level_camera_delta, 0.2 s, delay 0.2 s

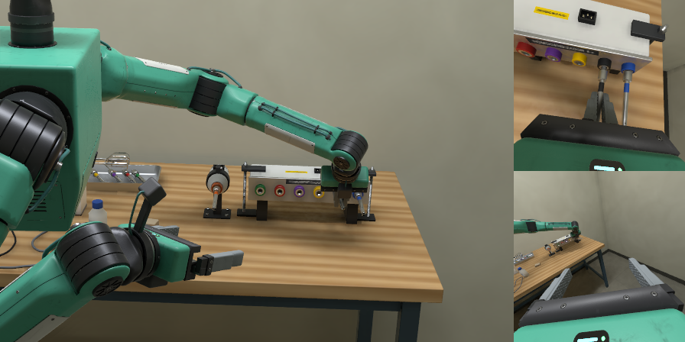R -59 511 1101, 59 24 77, 79 1 -61, 110. L 236 782 1971, 2 83 56, 100 -1 -2, 9. Base. Camera 883, 1 34 94, 100 -4 0

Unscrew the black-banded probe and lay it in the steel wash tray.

R500500500500500500500 L499499500500500468495 B500500500
